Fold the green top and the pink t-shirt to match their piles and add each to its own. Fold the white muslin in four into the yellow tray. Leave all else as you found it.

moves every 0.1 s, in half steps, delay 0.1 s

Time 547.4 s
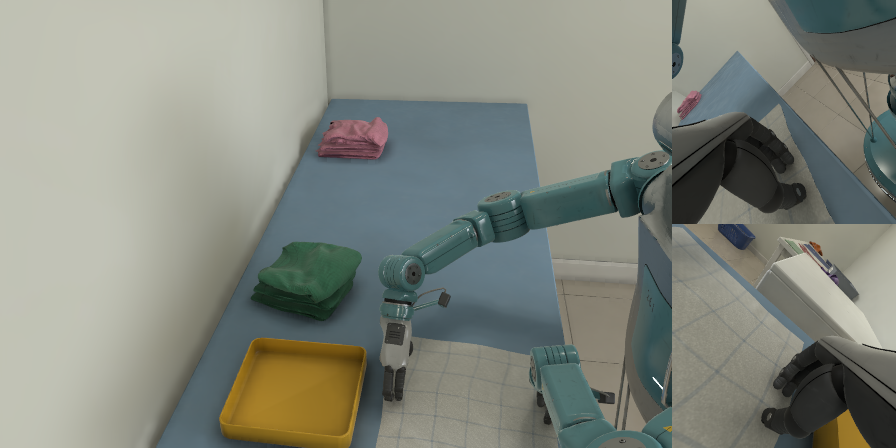C531 R517741487500600500473500404023t516526624i521563625m504564625e577687553 L584741470500600500478500402023t515474624i521435625m504437625e576675378

Rt500504500i500495500m500495500 Lt500496500i500505500m500505500
Rt500504500i500495500m500495500 Lt500495500i500505500m500505500
Rt500504500i500495500m500495500 Lt500495500i500505500m500505500
Rt499504500i500495500m500495500 Lt500495500i500506500m500505500
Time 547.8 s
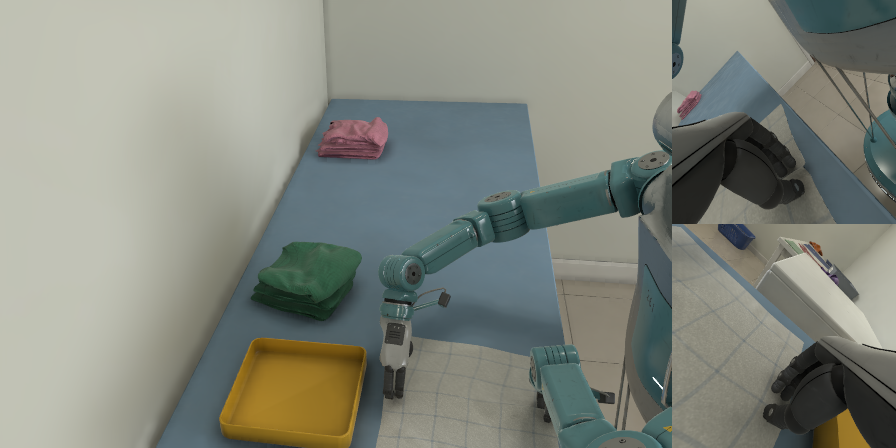C531 R517741487500600500473500404013t516530624i521558626m504558625e577687553 L584741470500600500478500402012t516468624i521441626m504443625e576675378

Rt499504500i500495500m500495500 Lt500495500i500506500m500505500
Rt500505500i500494500m500495500 Lt499495500i500506500m500505500
Rt500505500i500494500m500495500 Lt499495500i500506500m500505500
Rt500505500i500494499m500495500 Lt500495500i500506499m500505500
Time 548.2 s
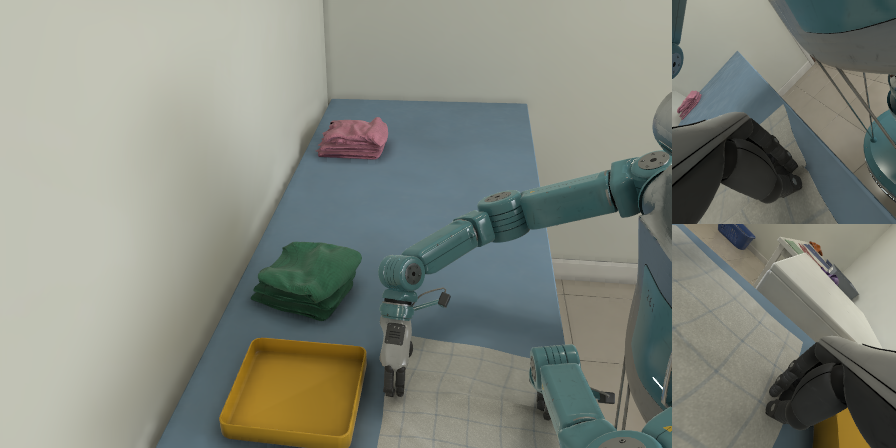C531 R517741487500600500473500404001t515536624i521552626m504552626e577687553 L584741470500600500478500402001t515463625i521447626m504448626e576675378

Rt500505500i500495498m500495500 Lt500494500i500506499m500505500
Rt500505500m500496500
Rt500506500 Lt501484495i499512496m500506497
Rt500507500 Lt503470487i498519491m501511494
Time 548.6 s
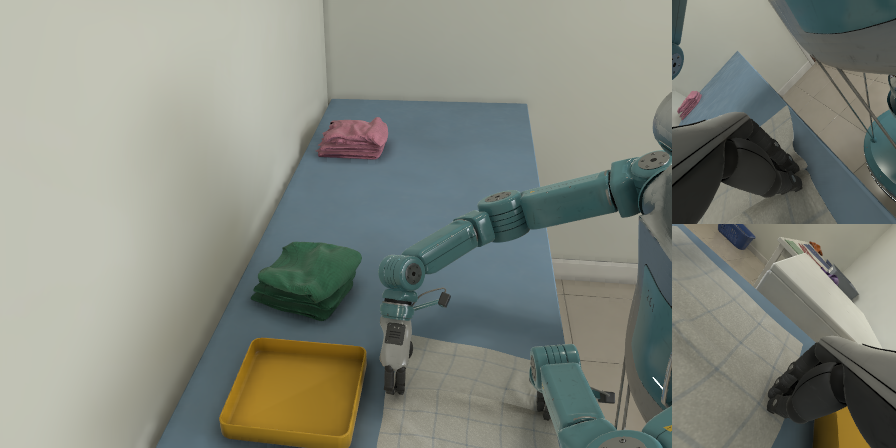C531 R517741487500600500473500404000t515539625i522549625m504547626e577687553 L584740470500600500478500402000t515464626i521450625m504450627e576675378

Rt500507499 Lt505460479i497525486m501514491
Ri499500500 Lt505461480i497525487
Rt502516494i498491497m500494497
Rt503528487i498482492m501490494 Lm500514492
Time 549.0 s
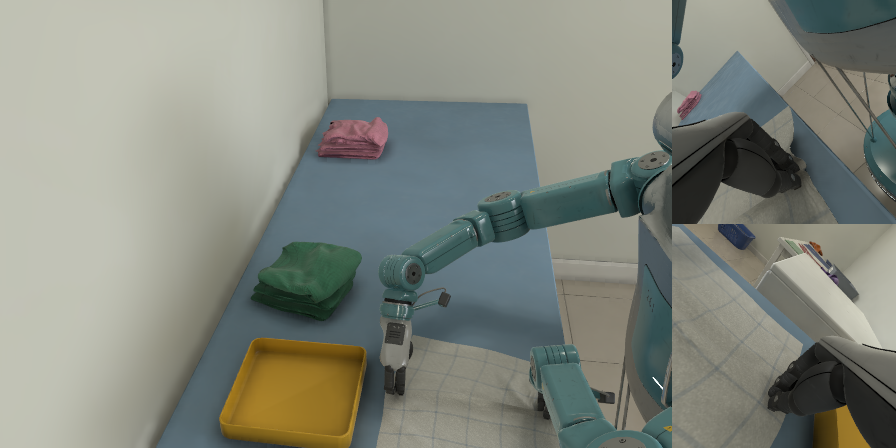C531 R517741487500600500473500404000t515542625i521551626m504548626e577687553 L584741470500600500478500402000t515462625i521451625m505451626e576675378

Rt505535480i497475487m501487492
hold
Rt506532482m503490494
hold
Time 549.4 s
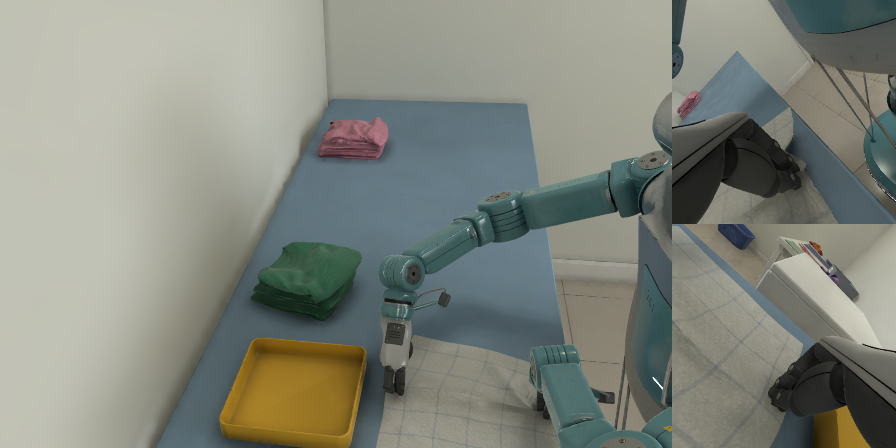C531 R517741487500600500472500404000t514547623i522550625m504545625e577687553 L584741470500600500478500402000t515462625i521451625m504451626e576675378

hold
Rt501497501i499501500m501505501
hold
Rt501497501
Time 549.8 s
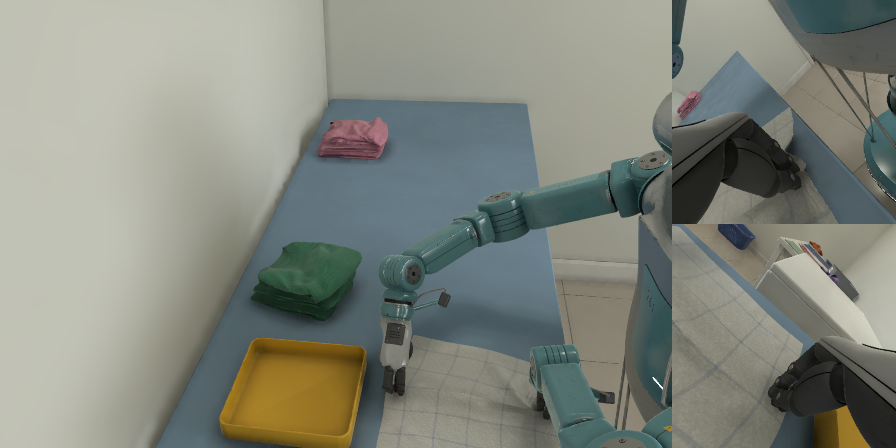C531 R517741487500600500473500404000t515544624i522553626m504548625e577687553 L584741470500600500478500402000t515462625i521451625m504451626e576675378

Rt504531484i497475488m501488494
Rt505533482i497473487m501486493
hold
hold
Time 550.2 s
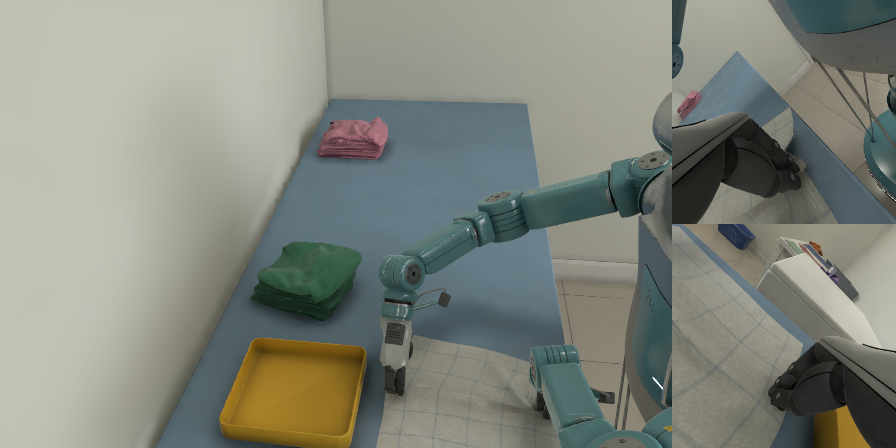C531 R517741487500600500473500404000t514547623i522550626m505545625e577687553 L584741470500600500478500402000t515462625i521451625m504451626e576675378

hold
Rt500496501i500501500m499505501
Rm499506501
Rt499496500
Rt501515493i499486495m500493498
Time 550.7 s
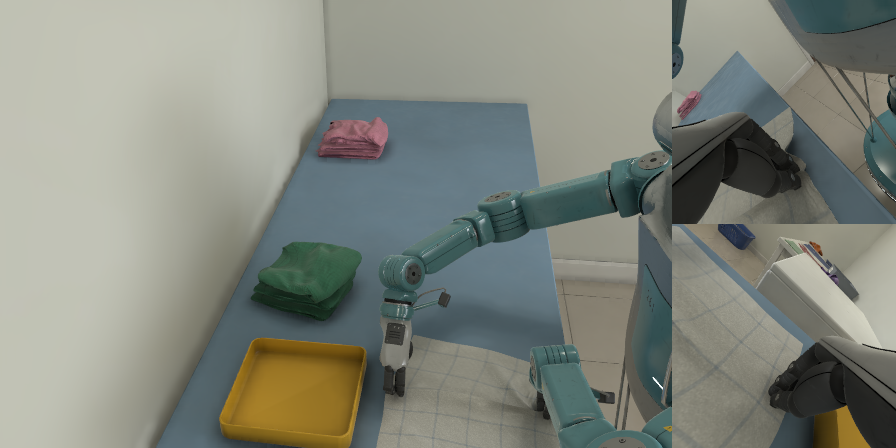C531 R517741487500600500473500404000t515544624i522553626m504550625e577687553 L584741470500600500478500402000t515462625i521451625m504451626e576675378

Rt503527486i497478490m501487495
Rt505532482i496476487m502486493
Rt505530484i495479489
Ri497479489
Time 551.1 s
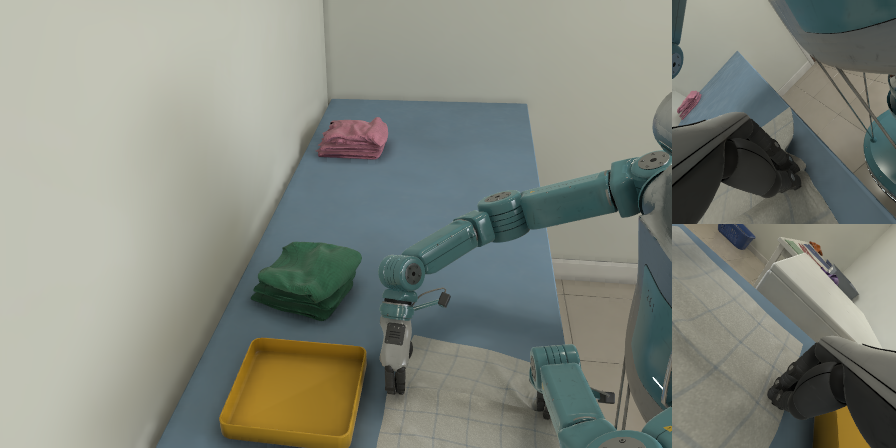C531 R517741487500600500473500404000t513548622i522548625m504547626e577687553 L584741470500600500478500402000t515462625i521451625m504451626e576675378

Ri497479489
R500498500 L500500500
R500490500 L500492500
R500480500 L500482500
R500472500 L500472500
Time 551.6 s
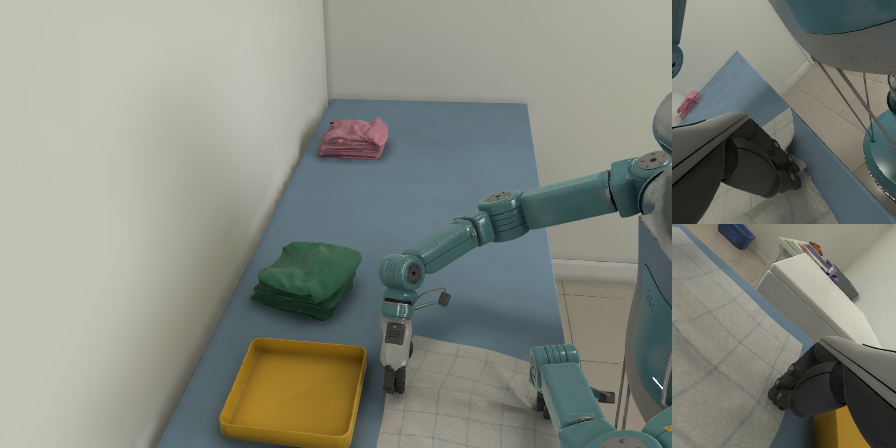C531 R517739487500600500472500404000t513548623i521548625m504547626e577686554 L584740470500600500478500402000t515462625i521451625m504451626e575674378

R500468500 L500466500
R500466500t502495502i500503501m500503500 L500466500
R500468500t501495501i501503501 L500466500
R500472500m499503500 L500472500
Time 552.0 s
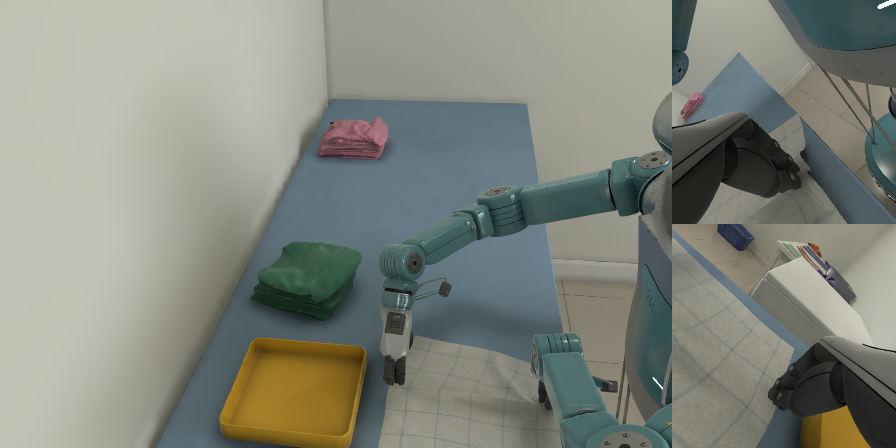C531 R517732487500600500472500404000t514546623i522552626m504550626e576684555 L584732470500600500478500402000t515462625i521451625m504451626e575670377

R500476500t500500499i500497499m499500500 L500478500
Rt500499499i500498499m499501500 L500488500
R500496500 L500496500
Rm500501500
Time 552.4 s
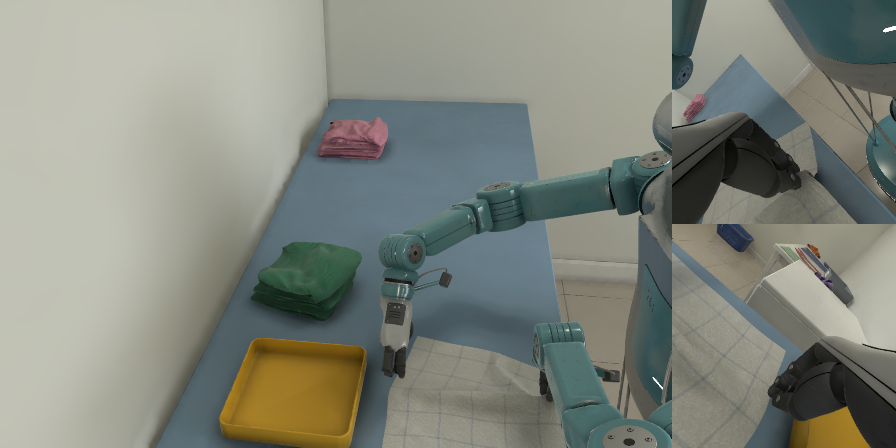C531 R517729487500600500472500404000t513546622i523551626m503550625e576682555 L584729470500600500478500402000t515462625i521451625m504451626e575668377

hold
hold
Rt500496501i501502501m500503501
R503502500t500483502i501514502m499515502
R503504500t500471502i501523502m499526502
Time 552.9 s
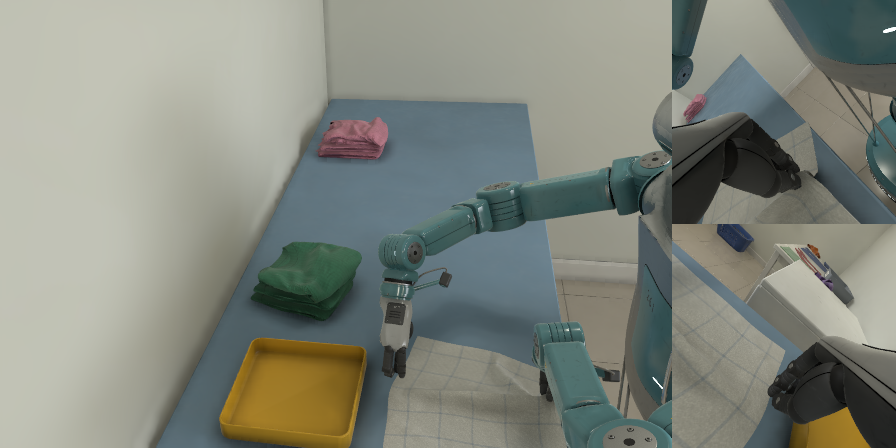C531 R517729487500600500473500404008t513536623i524558628m502559627e576682556 L584729470500600500478500402000t515462625i521451625m504451626e575668377

R504506501t500471501i500524500m500523500
R504508501t501481500i499519498m502514499
R506508502t501492500i498510498m502508499
R506510502i498504498m501504499
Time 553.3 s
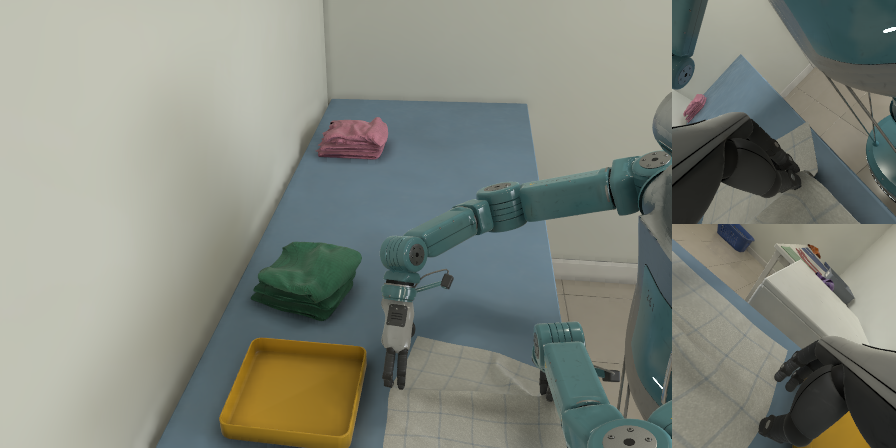C531 R518730487500600500473500404051t514513624i523580627m503578626e577683556 L584729470500600500478500402000t515462625i521451625m504451626e575668377

R506510502
R504510501500502500500
R504510501t501501500i499499499
R506510499i499499500
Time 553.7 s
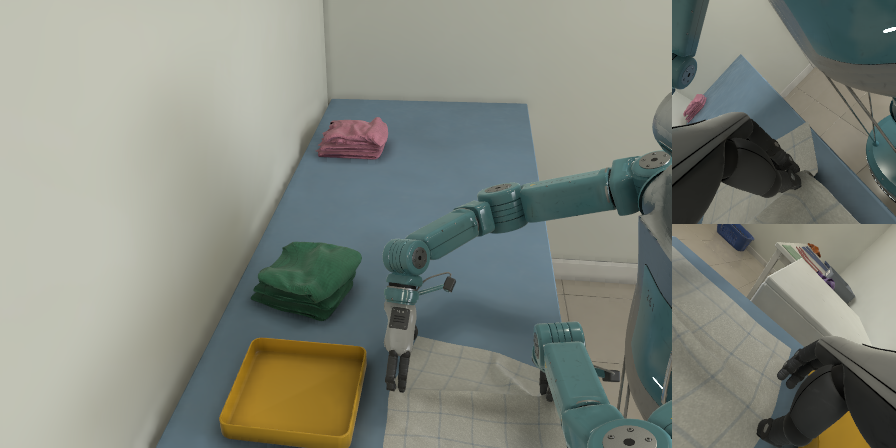C531 R519733487500600500472500404052t515513624i521580625m504580626e578685557 L584729470500600500478500402000t515462625i521451625m504451626e575668377

R506510499e502498504
R504512501
R503512503
R503512503500502500500
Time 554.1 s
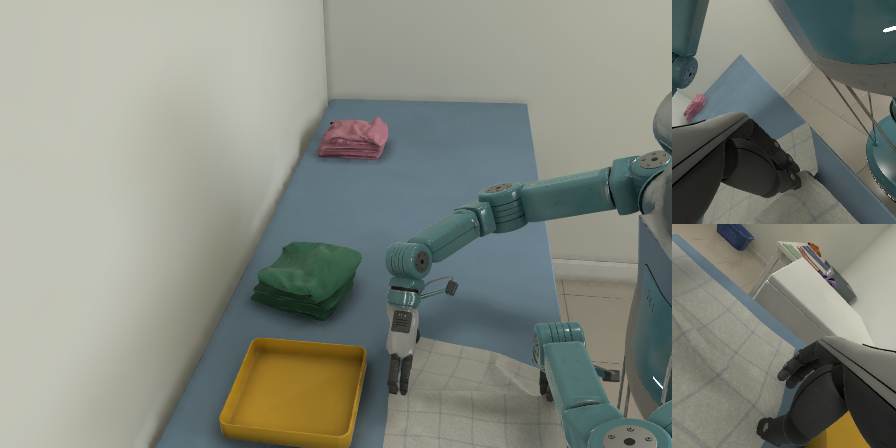C531 R520735487500600500472500404052t515514624i521580626m504580626e578685558 L584729470500600500478500402000t515462625i521451625m504451626e575668377

R503512500
R503512500
R502512501
R502512501
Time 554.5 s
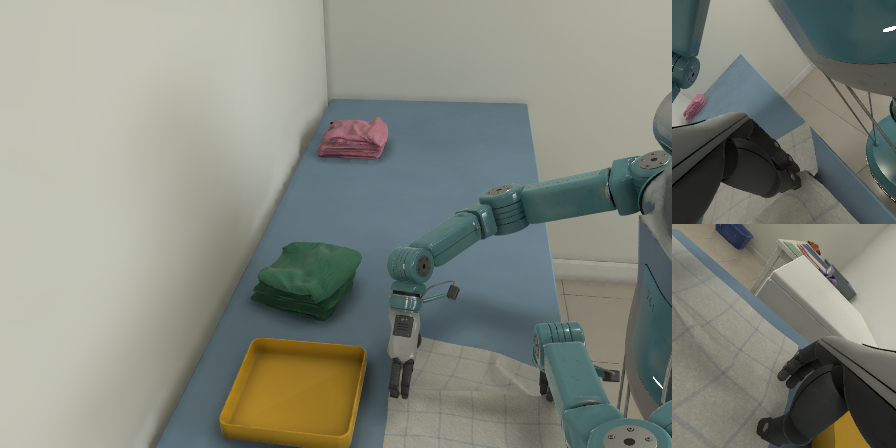C531 R521737487500600500471500404051t515514624i521580626m504580626e579686558 L584729470500600500478500402000t515462625i521451625m504451626e575668377

R500512500
R500510500
R500510500
R503510500
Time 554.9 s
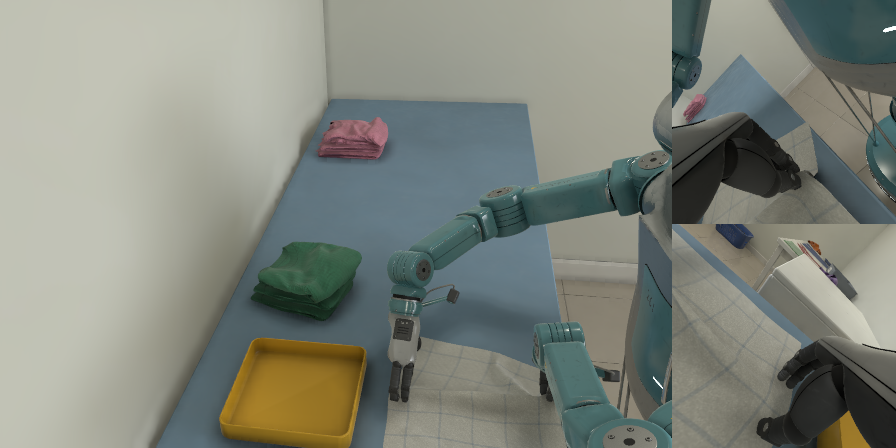C531 R521740487500600500471500404051t515514624i521580626m504580626e579687558 L584729470500600500478500402000t515462625i521451625m504451626e575668377

R503508500
R500506500
R500506500
R500504500
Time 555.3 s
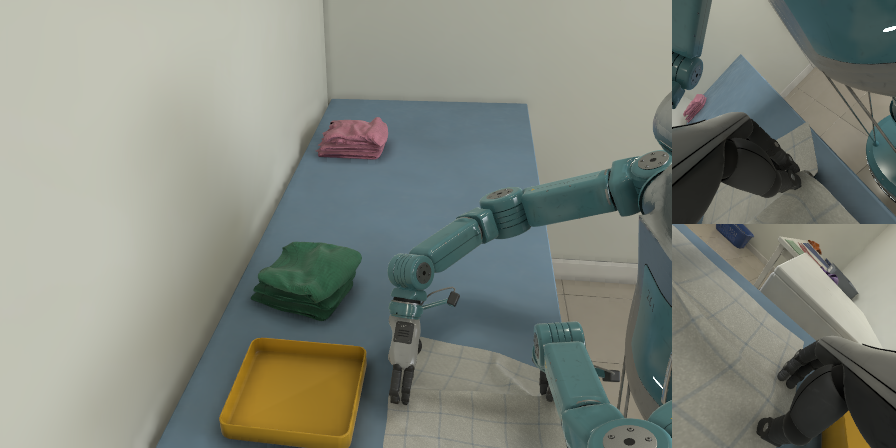C531 R521741487500600500471500404051t515514624i521580626m504580625e579688558 L584729470500600500478500402000t515462625i521451625m504451626e575668377

Rm501500500
R500504500501500498500
hold
hold
R502504501497500500500t500503500i500497500m500497500
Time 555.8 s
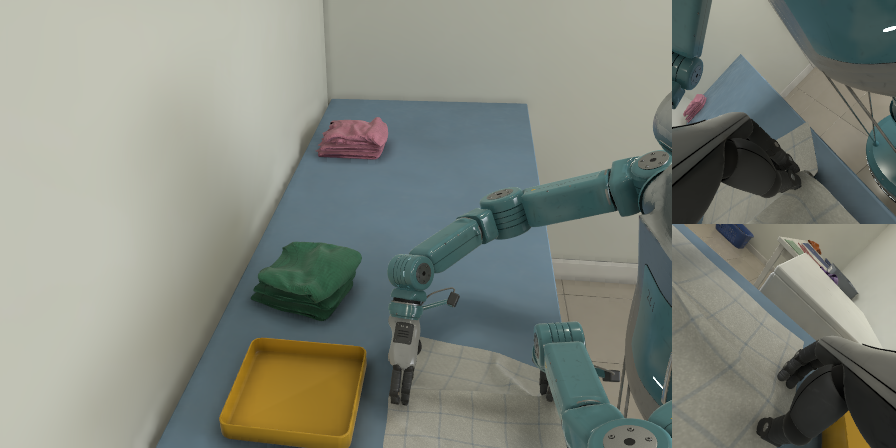C531 R521741487500600500471500404051t515514624i521579626m504579625e579688557 L584729470500600500478500402000t515462625i521451625m504451626e575668377

Rt500505500i500495500m500495500
R500504503497500500500
R500504500t500505500i500495500m500495500
Ri500494500m500495500
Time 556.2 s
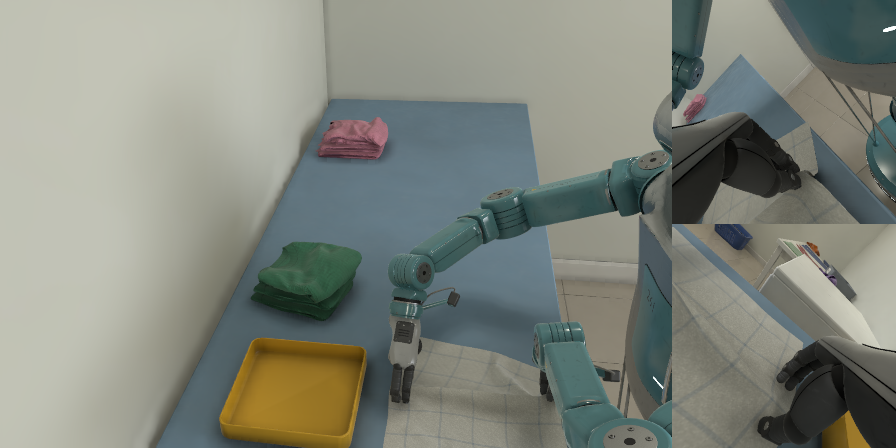C531 R521741488499600498471498404043t515517624i521574626m504574625e580688558 L584729470500600500478500402000t515462625i521451625m504451626e575668377

Rt500504500i500494500
Rt500504500i500494500m500495500
Rt500504500i500494500m500496500
Rt500504500i500494500m500495500
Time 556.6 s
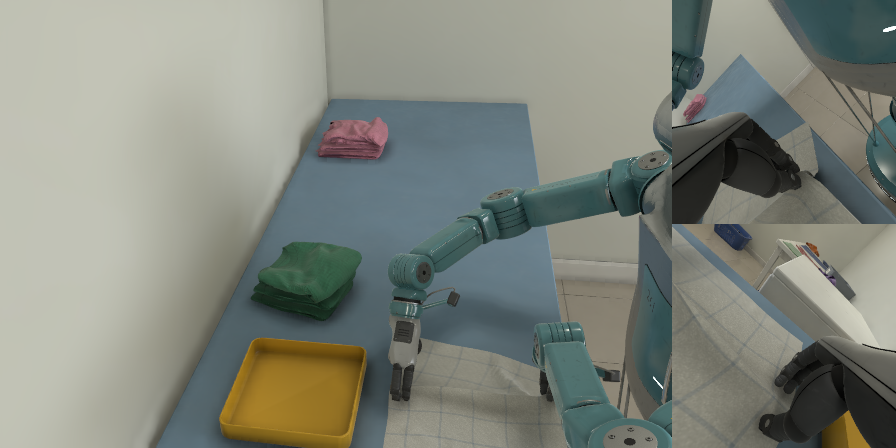C531 R521741487499600498471498404035t515519624i521568626m504569625e580688558 L584729470500600500478500402000t515462625i521451625m504451626e575668377

Rt500505500i500494500m500495500
Ri500494500m500495500
Rt501505500i500494500m500495500
Rt501505500i500494500m500495500
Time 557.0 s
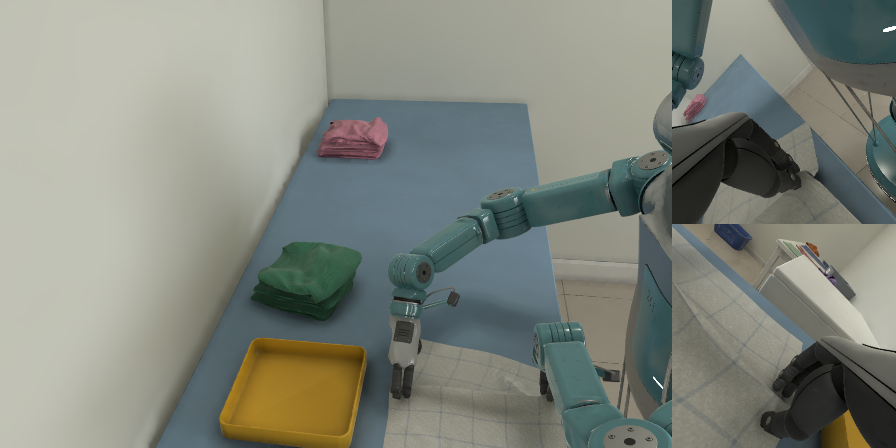C531 R521741487499600498471498404024t515522624i521560626m504562625e580688558 L584729470500600500478500402000t515462625i521451625m504451626e575668377

Rt500505500i500494499m500495500
Rt500505500i500493499m500495500
Rt500506500i500494500m500495500
Rt500506500m500495500
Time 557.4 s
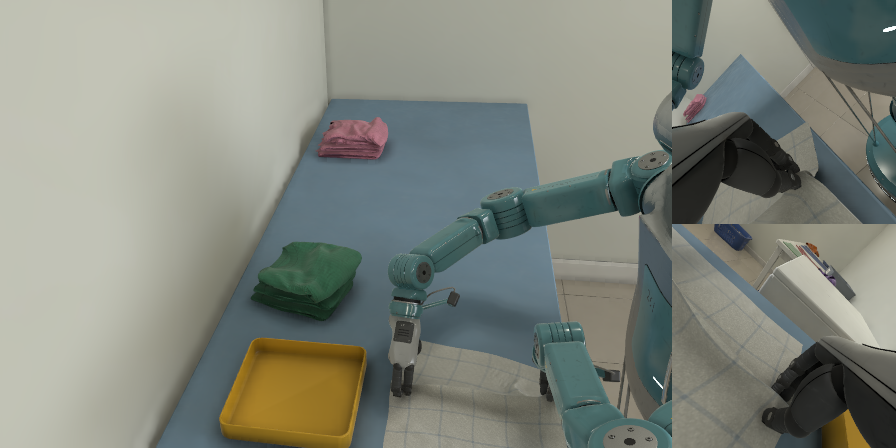C531 R521741487499600498471498404013t515527624i521553626m504556625e580688558 L584729470500600500478500402000t515462625i521451625m504451626e575668377

Rt500506500i500495499m500495500
Rt500506500i500495498m500495500
Rt500506500m500495500
Rt500507500m500495500
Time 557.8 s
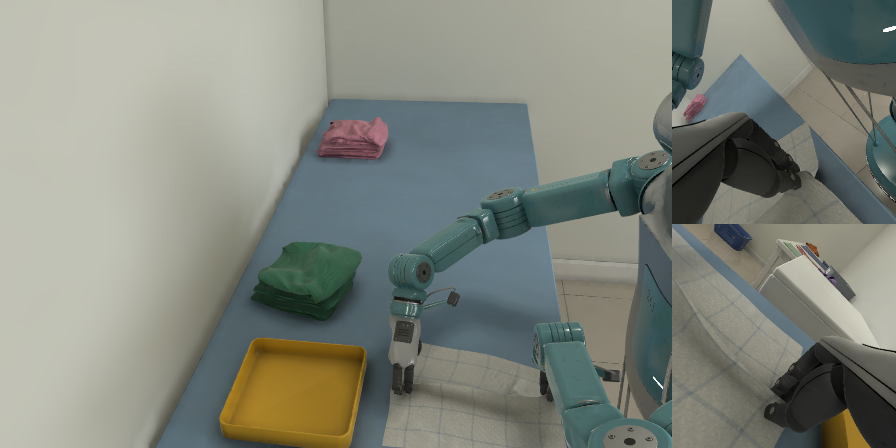C531 R521741487499600498471498404003t515532625i521548625m504551625e580688558 L584729470500600500478500402000t515462625i521451625m504451626e575668377

Rt501507500
Rt501509498m500498499
Rt502522492i499488495m500493496
R500502500t504534484i498480490m501489493
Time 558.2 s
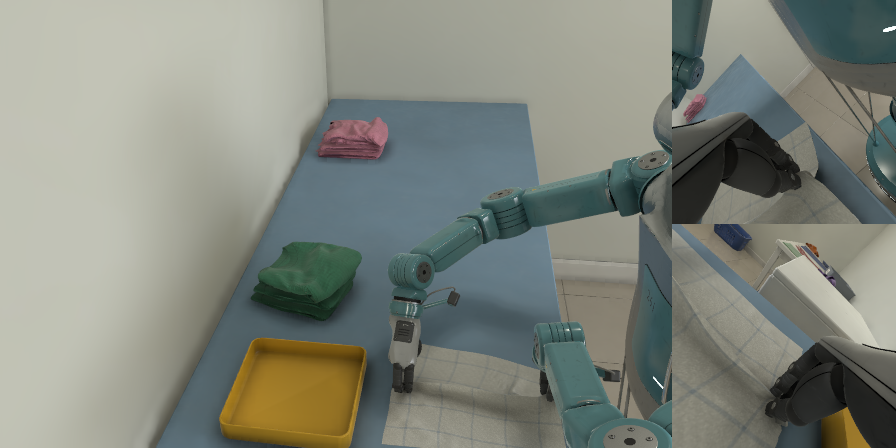C531 R521741487499600498471498404000t515535625i522549625m504548625e580688558 L584729470500600500478500402000t515462625i521451625m504451626e575668377

R500494500t505536482i496477488m501488493
R497484500i496479489
R497476500i497478488
R497472500m501489494
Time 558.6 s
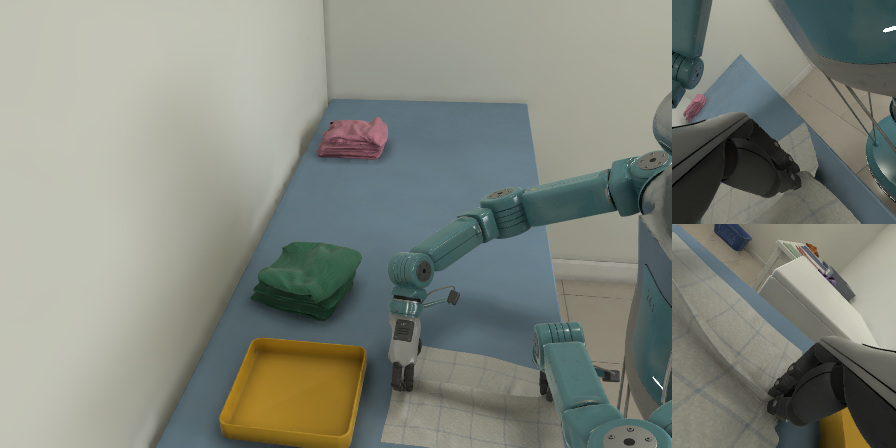C531 R521738487499600498471498404000t514537624i521547625m504546625e579687558 L584729470500600500478500402000t515462625i521451625m504451626e575668377

R497470500t505535483i497478488
R497470500
R497472500
R498474499t505535482
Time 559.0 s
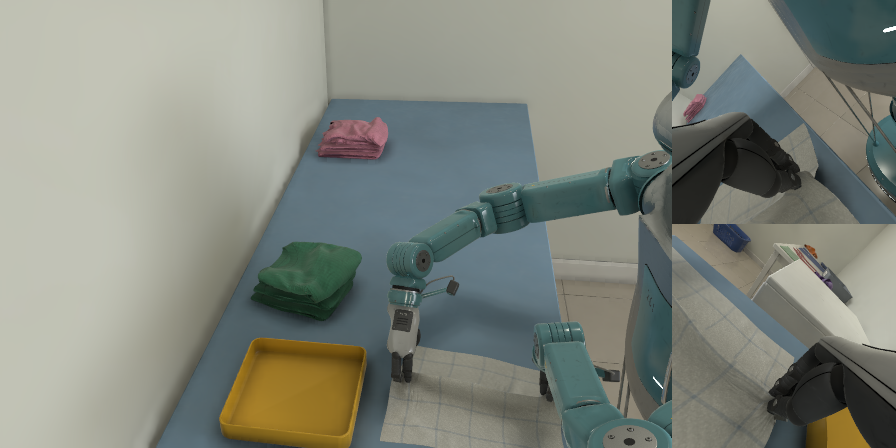C531 R520733487499600498471498404000t515537624i521547625m505547625e578685559 L584729470500600500478500402000t515462625i521451625m504451626e575668377

R498480499
R500488500
hold
hold
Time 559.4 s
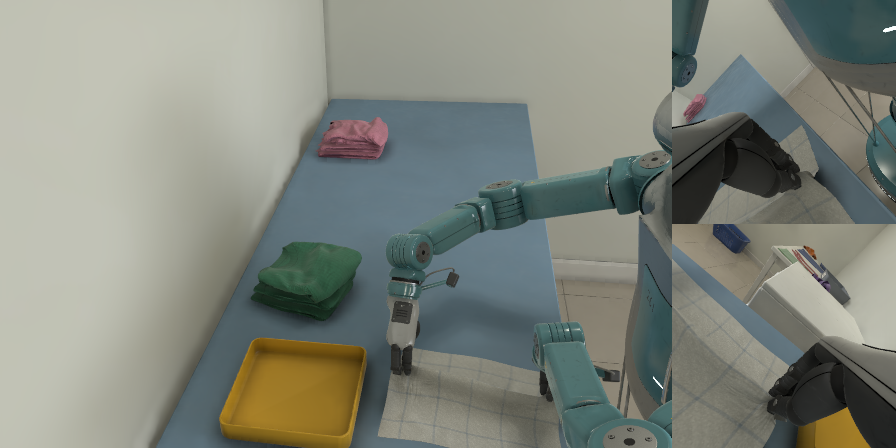C531 R520729487499600498471498404000t515537624i521547625m505547625e578683559 L584729470500600500478500402000t515462625i521451625m504451626e575668377

hold
R497490500500498500500 L500490500
R496478499 L499478502
R494464498497498500500 L497464500
R495458496497498500500 L497458500500498500500
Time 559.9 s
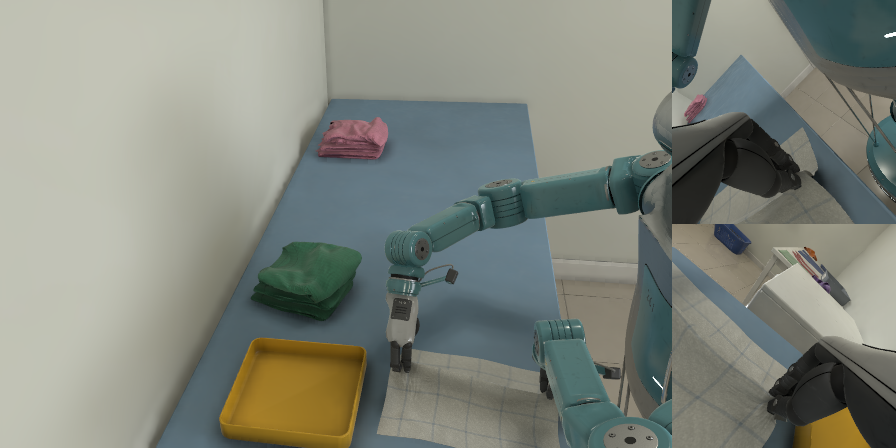C531 R519726487499600498472497404000t515537624i521547625m505547625e577682559 L584726470500600500478500402000t515462625i521451625m504451626e575666376

R493452497497496500500e490474500 L497452503e496466499
R493450497497496500500 L497450503
R493450497497498500500 L496448502500498500500
R494448495497498500500 L497448500
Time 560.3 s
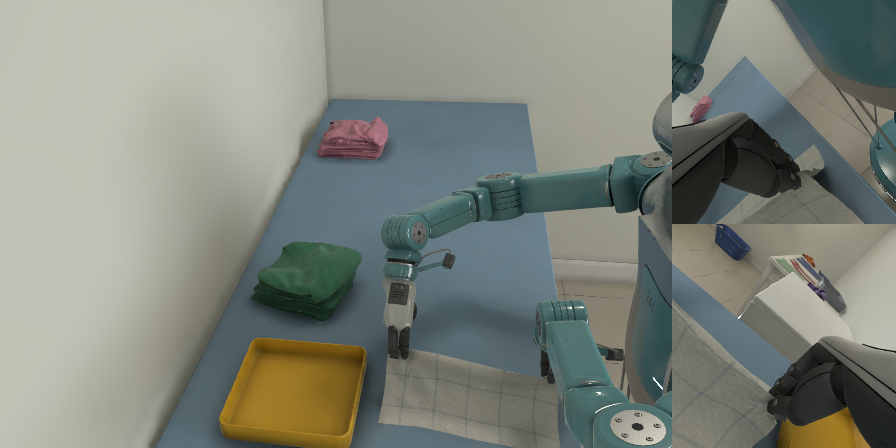C531 R518716487499600496474495404000t515537624i521547625m505547625e575677559 L583716471500600500479500402000t515462625i521451625m504451626e574659376

R493446497496496502500 L499448502
R493450497 L497450503500498500500
R493452497497496500500 L496452502
R493454497497496500500 L496454502
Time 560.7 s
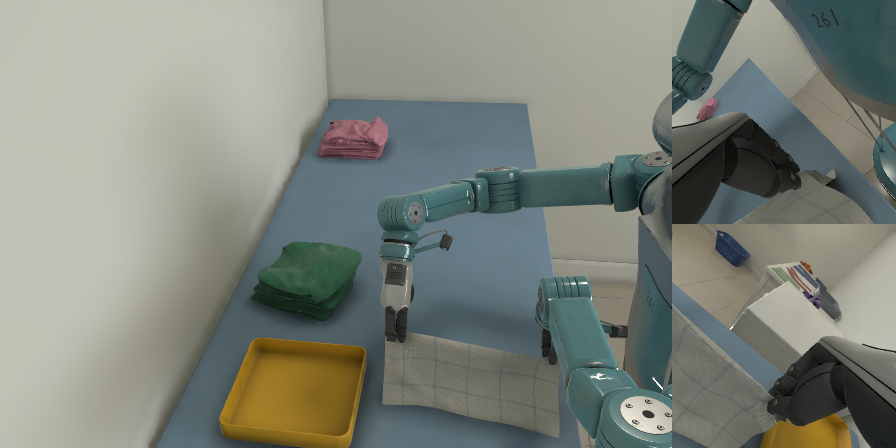C531 R516704485498600493476493403000t515537624i521547625m505547625e574672557 L582704471499600500481500402000t515462625i521451625m504451626e574654376

R494462498 L497462500500498497500
R496472499 L499472502
R498484499 L500486500
Le502488501
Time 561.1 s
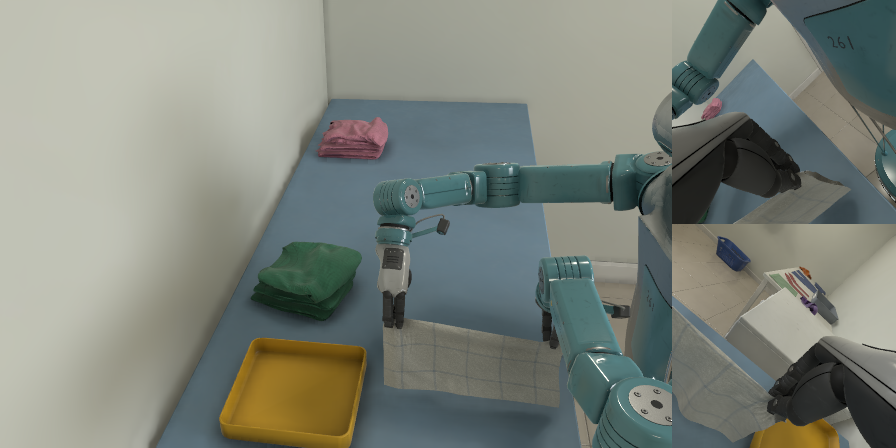C531 R515698485498600492477492403000t515537624i521547625m505547625e573669556 L582698471501600500481500402000t515462625i521451625m504451626e575651376

hold
hold
L500500500
L500500500
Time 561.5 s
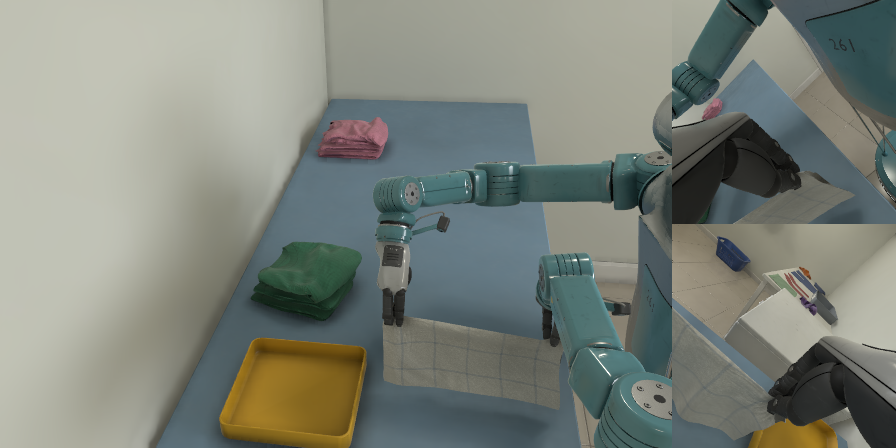C531 R515698485498600492477492403000t515537624i521547625m505547625e573669556 L582698471501600500481500402000t515462625i521451625m504451626e575650376

hold
hold
hold
hold
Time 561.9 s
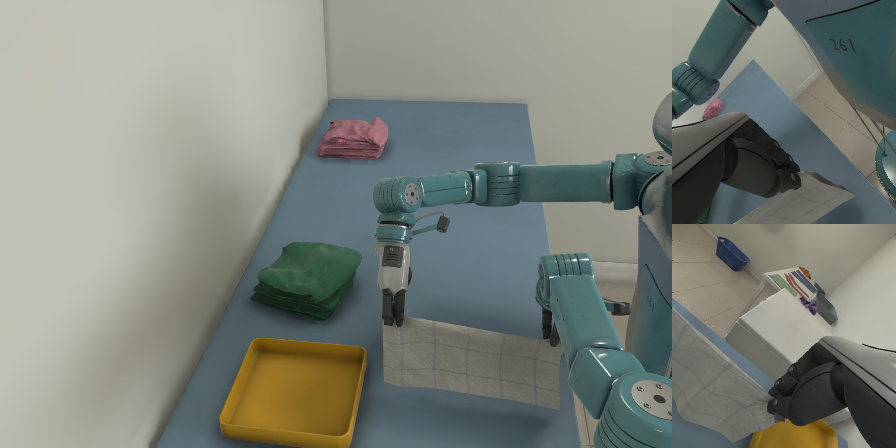C531 R515698485498600492477492403000t515537624i521547625m505547625e573669556 L582698471501600500481500402000t515462625i521451625m504451626e575650376

hold
hold
hold
hold
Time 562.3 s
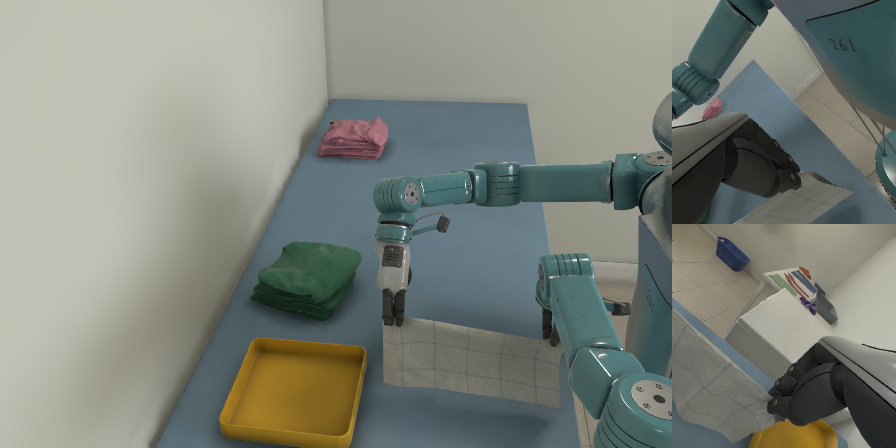C531 R515698485498600492477492403000t515537624i521547625m505547625e573669556 L582698471501600500481500402000t515462625i521451625m504451626e575650376

hold
hold
hold
hold
hold
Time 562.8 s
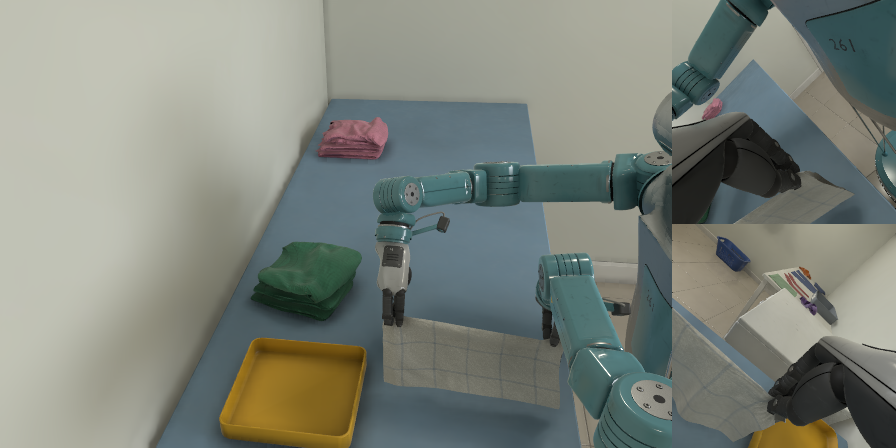C531 R515698485498600492477492403000t515537624i521547625m505547625e573669556 L582698471501600500481500402000t515462625i521451625m504451626e575650376

hold
R501504506497498500500 L501504506499500502500
R500508513 L502508514
R501510518496500502500 L504510521497500500500
R501512521496500502500 L504512521494500501500
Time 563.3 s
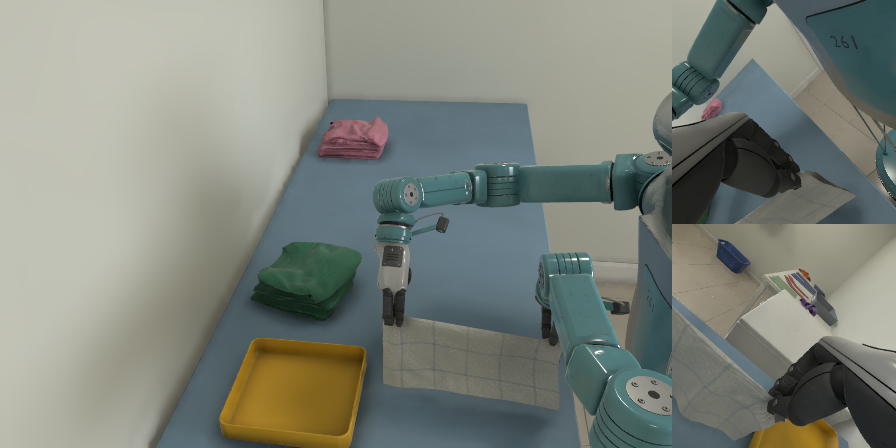C531 R516699488497599490478490403000t515537624i521547625m505547625e574671558 L583699474500600498481498402000t515462625i521451625m504451626e573650379

R504514524494500501500 L504516524494500501500
R504518527494500501500 L506518528494500501500
R505520529493500502500 L506520531494500501500
R506524533493500502500e519516533 L506522533494500501500
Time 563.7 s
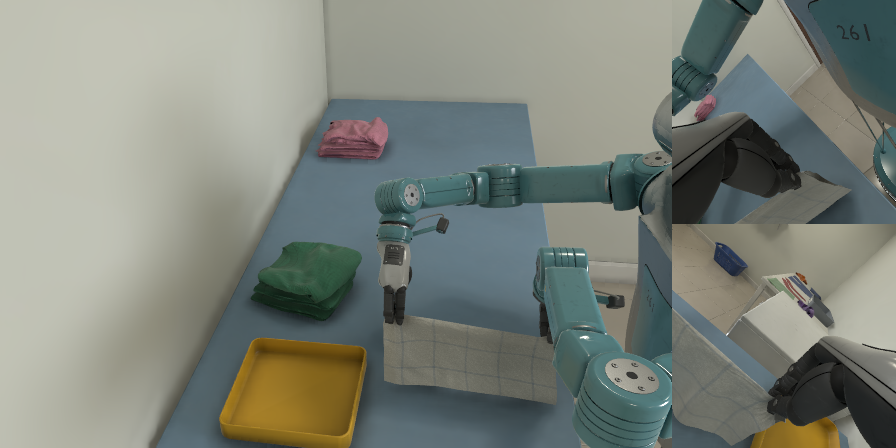C531 R517703493496599486478485404000t515537624i521547625m505546625e577674563 L583703480499600494481494402000t515462625i521451625m504451626e570650387

R507526536492500501500 L507526536496500502500
R507528536492500501500 L508528538496500502500
R507528536492500501500 L507528536493500502500
R507528536492500501500 L508528535493498502500
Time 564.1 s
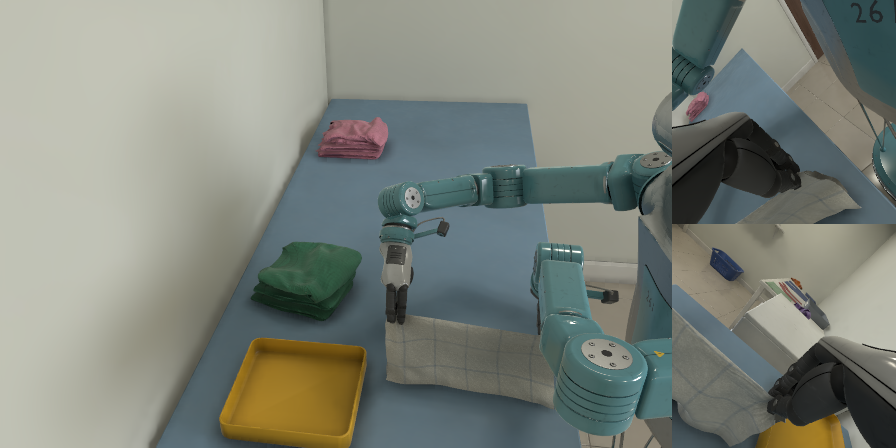C531 R518708499496598480478480405000t515537624i521547625m505546625e582679569 L585708486498600490481490402000t515462625i521451625m504451626e567651397

R507530536492500501500 L508528535494498501500
R505530535490500502500 L506530533494500501500
R505530535490500502500 L506530533494500501500
R507530536490500502500 L508530535496500502500e498504547
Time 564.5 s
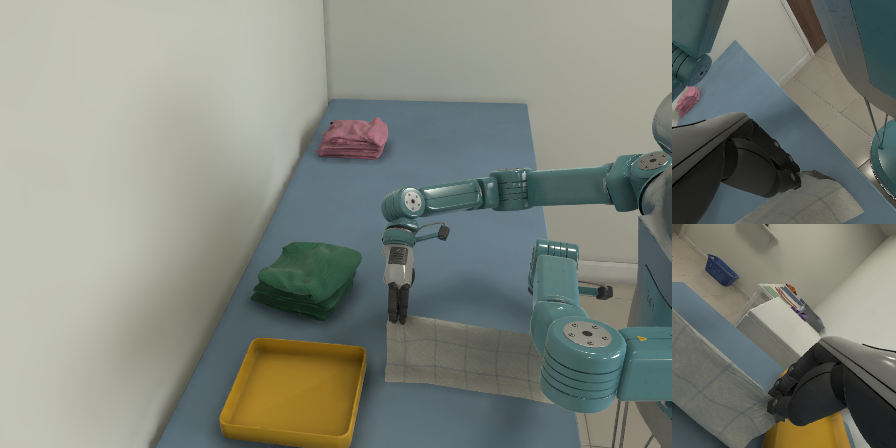C531 R519715508494596473479472406000t515537624i521547625m505546625e587684574 L586715494498599485482485403000t515462625i521450625m504451626e566653407

R507530536493500502500 L508530535496500502500
R505530535493500502500 L505530535493500502500
R505532535492500501500 L506530533493500502500
R506534533490500502500 L506530533494500501500e505528545
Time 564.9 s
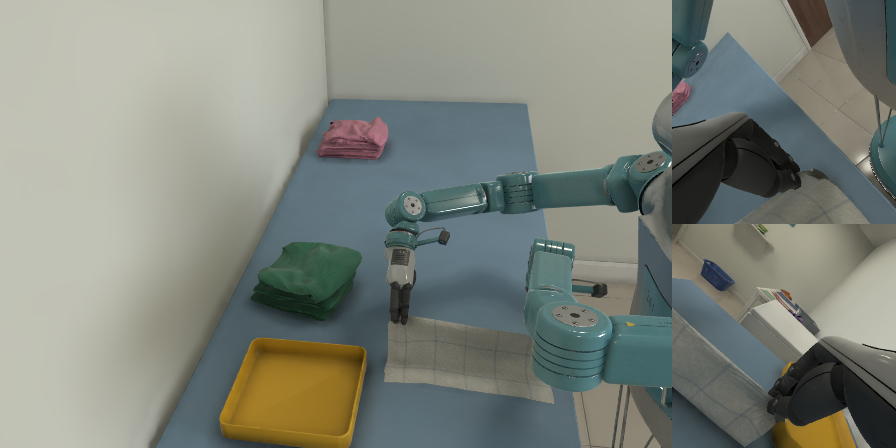C531 R521722515493594467479467408000t515537625i521547625m505546625e592688578 L588722501496598481482481404000t515462625i521450625m504451626e566655418

R506534533490500502500 L508532532494500501500e506544541
R506532533490500502500 L508534532493500502500e507552539
R505534532490500502500 L506532533493500502500e510552539
R505532532490500502500 L506532533494500501500e514550540
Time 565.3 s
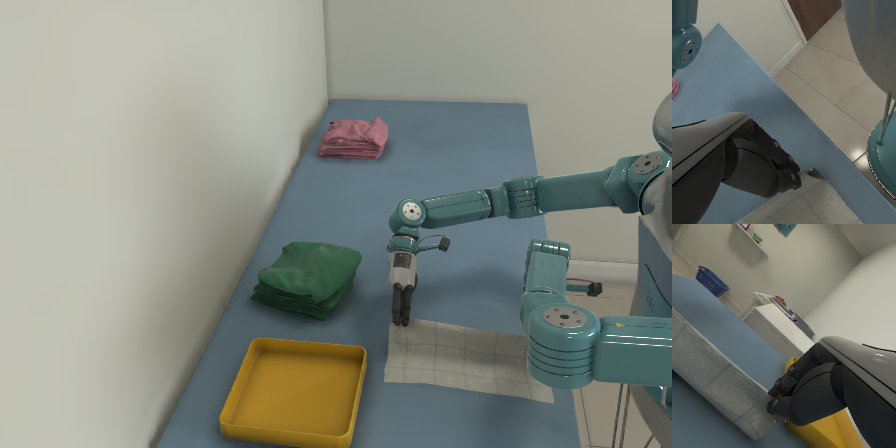C531 R522728521491592462479461410000t515537625i521547625m505546625e596692579 L589728507496597477482476405000t515462625i521450625m504451626e568665427

R508530532490500502500 L508530532496500502500e517546537
R508528532492500501500 L506528531496500502500e518546535
R505526529492500501500 L505524529494500501500e519544533
R503524528493500502500 L504522527494500501500e521540532
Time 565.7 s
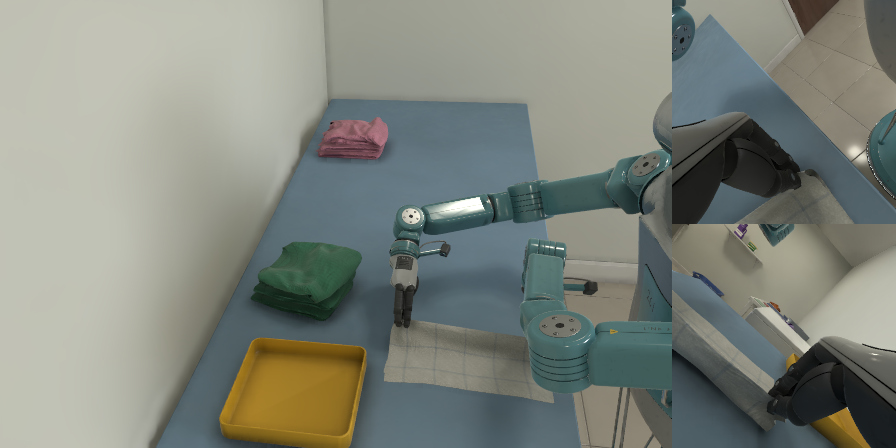C531 R523734528489589455480454414000t515537625i521547624m505546625e599695580 L590734514496596472482472406000t515462625i521450625m504451626e572674434

R504520524494500501500 L506518525496500502500e520532529
R505514522494500501500 L505516522497500503500e517524527
R503512518 L505512519499500502500e515520523
R503512515497498500500 L503510515497500500500e512516517
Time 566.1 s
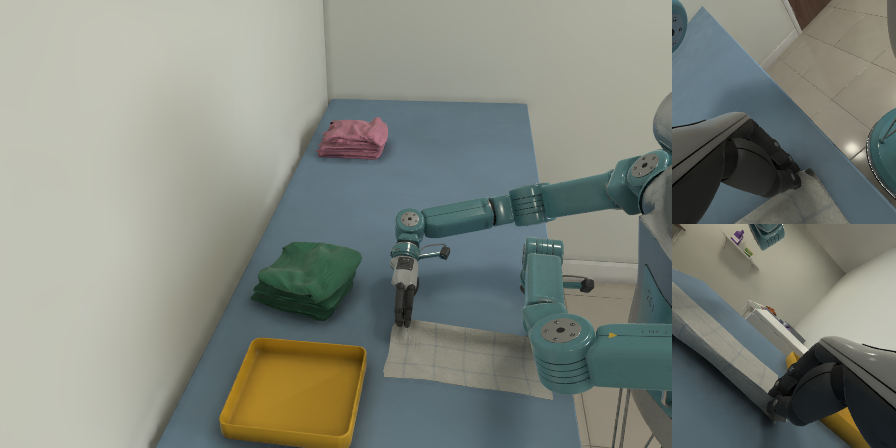C531 R524737532489587452480451415000t515537625i521547624m505546625e600696580 L591737518495595470482470406000t515462625i521450625m504451626e576680440

R501506508 Le508510512
hold
L500500500
hold
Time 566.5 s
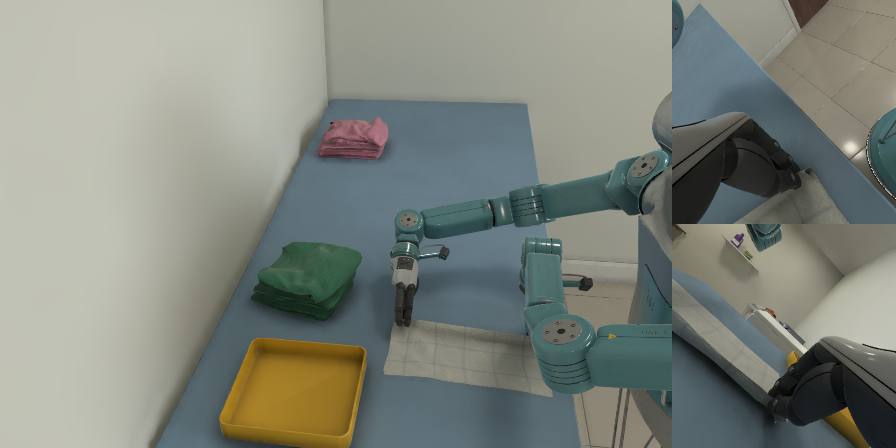C531 R524738533489587451481450415000t515537625i521547624m505546625e600696579 L591738519495595470482469407000t515462625i521450625m504451626e577681441

hold
Rt504532485i497482490m500491495 Lt504466483i497521489m501511493
Rt502516493i499498498m499503498 Lt502483492i499504498m500500497
Rt501497499i500513501m499511499 Lt500504498i500490500m500489498
Rt501490500i500518502m499516501 Lt500512500i500484500m501484500
